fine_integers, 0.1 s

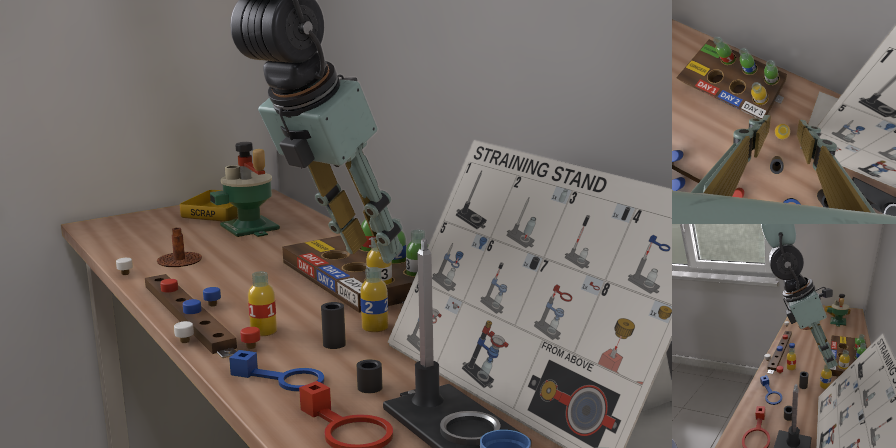R 840 281 135, 41 14 -90, 33 -95 0, 55. Base. Camera 230 -920 554, 40 87 -28, 90 -43 -5
83982,28059,13488,-29500,-4944,-6730,5515,0,0,0

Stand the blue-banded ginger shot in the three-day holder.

83982,28059,11588,-29502,-4946,-6735,5515,-2,-19,1
